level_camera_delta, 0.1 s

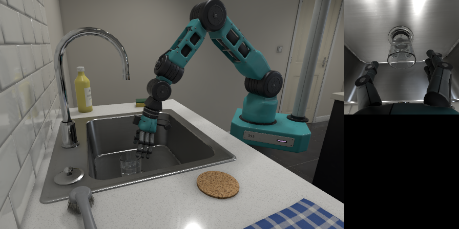R -117 362 694, -32 94 -13, 39 1 -92, 97, tips 0 -56 122, 19 55 123, 0 55 124, -19 55 123. Camera 1226, 0 32 95, 100 -2 0

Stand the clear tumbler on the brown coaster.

R495508498500500500501t500500500i500500500m500499500r500499500
